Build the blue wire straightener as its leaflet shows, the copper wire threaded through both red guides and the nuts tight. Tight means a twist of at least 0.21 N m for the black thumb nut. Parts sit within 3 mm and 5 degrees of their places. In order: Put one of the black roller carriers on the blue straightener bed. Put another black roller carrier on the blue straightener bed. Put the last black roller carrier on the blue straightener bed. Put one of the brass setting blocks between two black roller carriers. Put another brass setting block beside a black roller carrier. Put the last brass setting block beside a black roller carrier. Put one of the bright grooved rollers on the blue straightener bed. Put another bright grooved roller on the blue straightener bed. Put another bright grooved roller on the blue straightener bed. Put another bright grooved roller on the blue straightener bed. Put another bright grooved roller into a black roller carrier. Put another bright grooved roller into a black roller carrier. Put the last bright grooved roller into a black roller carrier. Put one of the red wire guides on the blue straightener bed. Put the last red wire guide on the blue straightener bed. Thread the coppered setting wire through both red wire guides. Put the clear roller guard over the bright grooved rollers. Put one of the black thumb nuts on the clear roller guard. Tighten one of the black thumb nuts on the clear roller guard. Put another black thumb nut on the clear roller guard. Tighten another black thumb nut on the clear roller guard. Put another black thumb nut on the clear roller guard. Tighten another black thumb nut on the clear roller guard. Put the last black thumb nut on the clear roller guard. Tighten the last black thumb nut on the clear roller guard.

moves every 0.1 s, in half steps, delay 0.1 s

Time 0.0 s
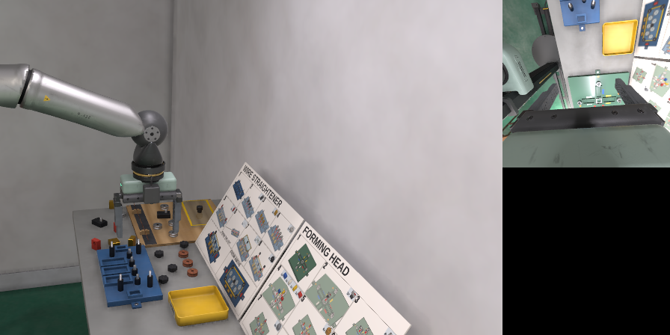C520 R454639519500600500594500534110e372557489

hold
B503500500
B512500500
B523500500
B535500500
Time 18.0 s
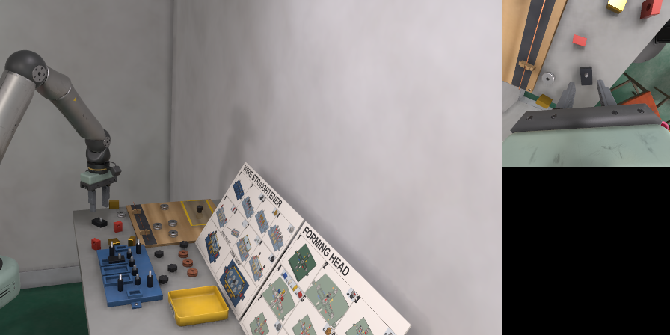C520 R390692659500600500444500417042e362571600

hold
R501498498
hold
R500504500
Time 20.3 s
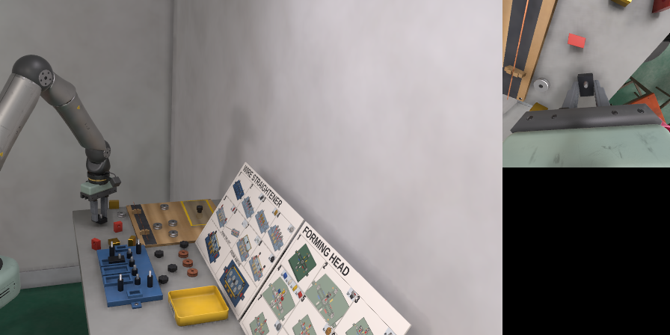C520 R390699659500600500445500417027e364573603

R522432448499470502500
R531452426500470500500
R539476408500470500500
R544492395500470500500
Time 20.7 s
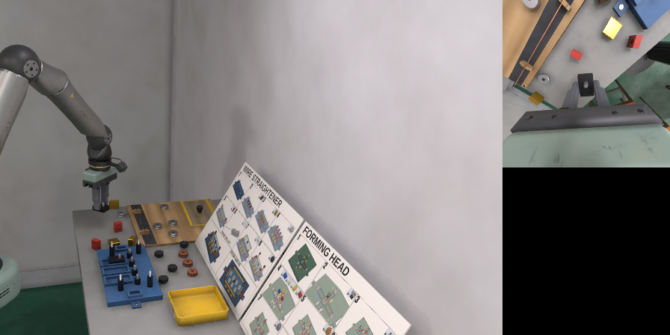C520 R395685648500600501463500407027e360565590

R547500392499472502500
R545500391498472499500
R545498391498470499500
R546498389500470500500
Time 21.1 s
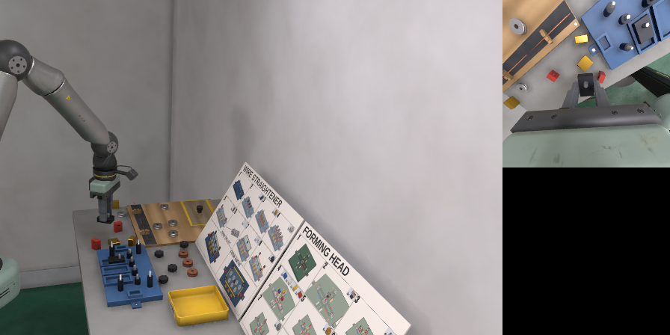C520 R405684624500600501485501401027e360561577

R548500390500472500500
R545500391498472499500
R543502397498472499500
R540510404500472500500e520504467
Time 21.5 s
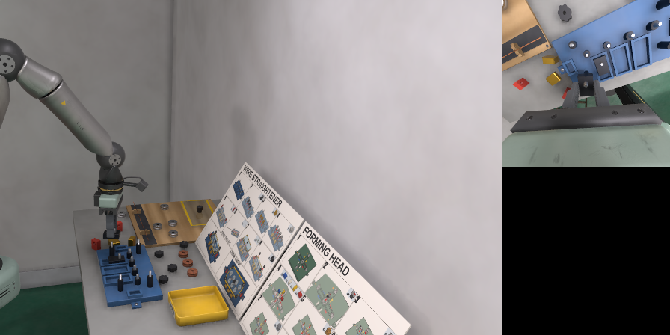C520 R415684599500600500508500400027e361560568

R532530424499472502500e537510474
R522546448500474500500
R513546475498480499500
R504538491498488499500
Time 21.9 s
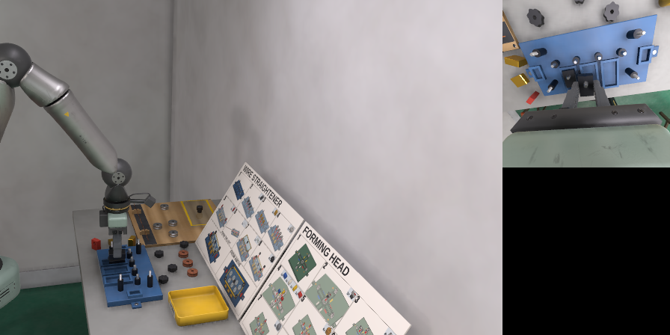C520 R422690582499600501528501404027e368562563

R501522498500494500500
R500506500
hold
hold
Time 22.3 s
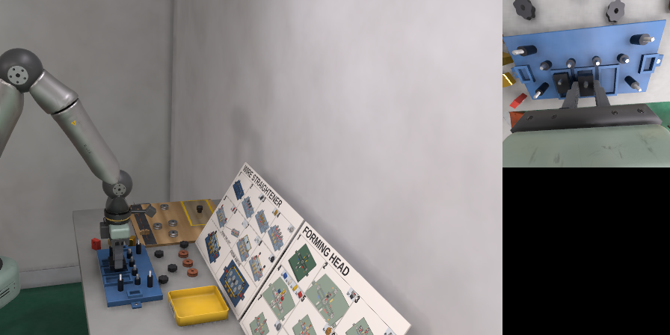C520 R423696581499600500534500406027e373564563

hold
hold
R500502500
R502506501
R502508501
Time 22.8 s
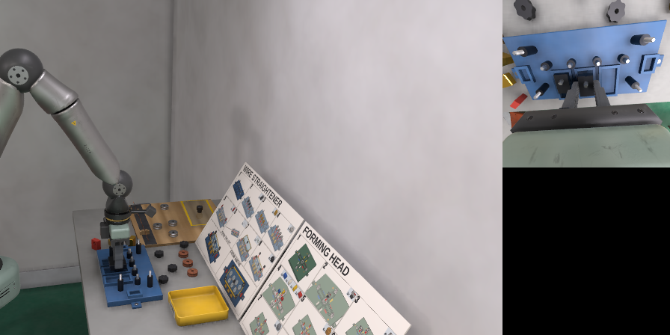C520 R423696581499600500534500406027e373564563

R500508500
R500508500
R502508501
R504508502
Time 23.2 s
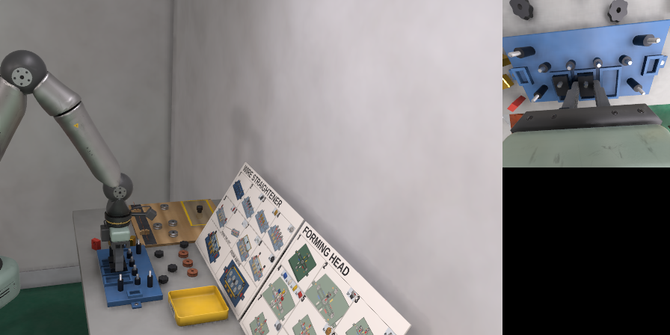C520 R423698581499600500534500406027e375565564

R502508501
hold
R500500500
hold
hold
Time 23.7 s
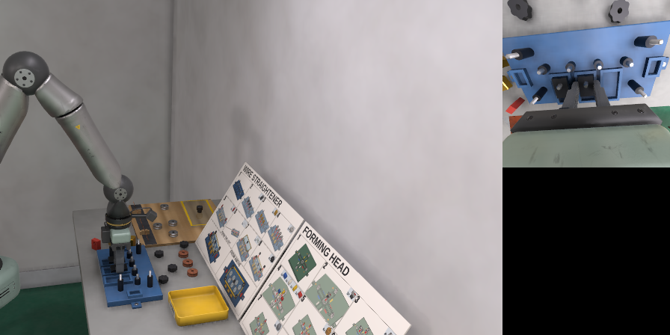C520 R423699581499600500534500406027e376566564

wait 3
R500500500500500500514
R500500500500500500509
hold
hold
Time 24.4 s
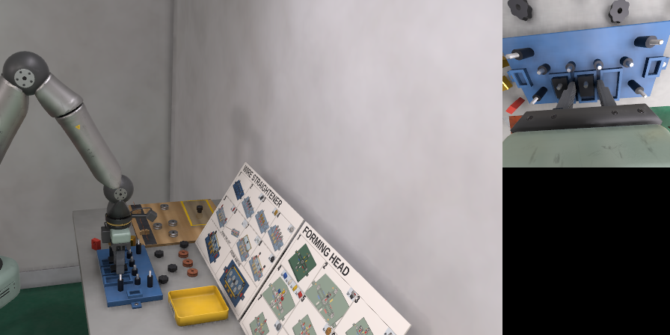C520 R423699581499600500534500406039e376566564

R500496500
R502476501498504499500
R505454504497510497504
R516440518497520497500
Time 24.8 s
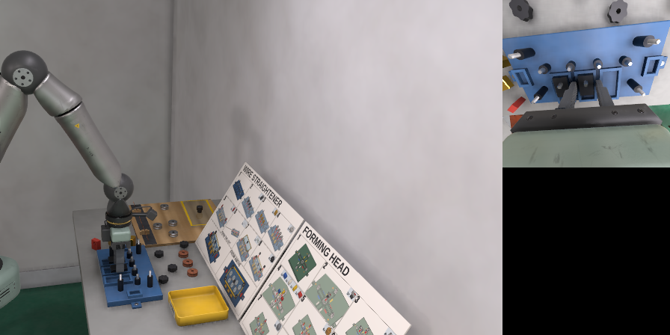C520 R423698581499600500534500406036e374565564

R532440537495528496505
R553460561496532494500
R568480581497534492504
R578494593495536491500
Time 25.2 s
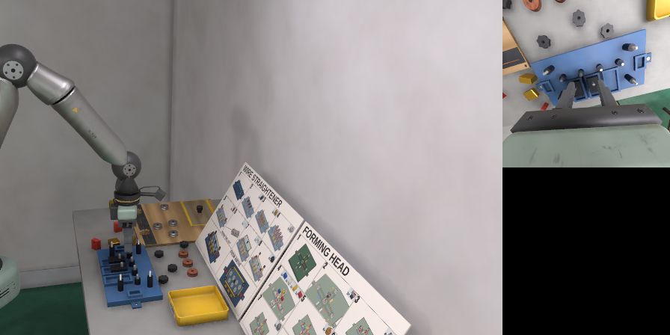C520 R431685589503600497514496401043e369563568

R583500597495534491504
R584502600497534492500
R585502598498534490503
R582500599498534488500e548558566
